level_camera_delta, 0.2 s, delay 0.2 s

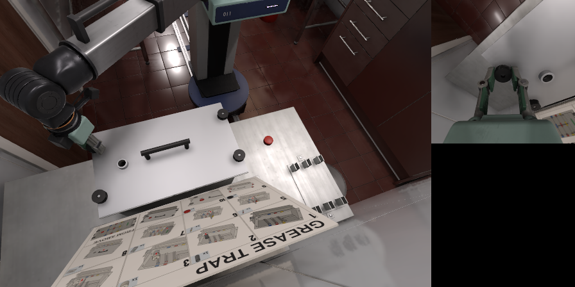R -298 559 239, 0 100 0, 95 0 -30, 32. Camera 767, 5 91 42, 100 -6 0

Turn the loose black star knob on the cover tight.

R500499500500488501514
